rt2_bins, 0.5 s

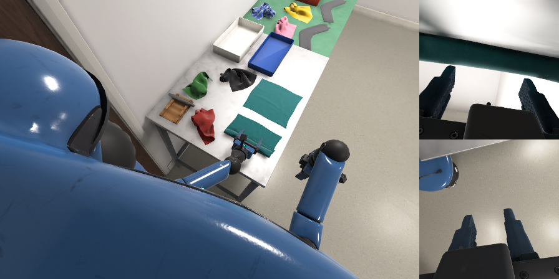R 469 -191 101, 0 0 -100, 100 -6 0, 40. L 545 62 48, 93 -5 -37, 6 100 0, 88. Base. Head 30 64. Camera 84 31 861, 38 22 -90, 50 -87 0

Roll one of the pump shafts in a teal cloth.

0 128 128 128 128 128 128 147 123 129 122 128 128 127 17 128 128 128 128 128
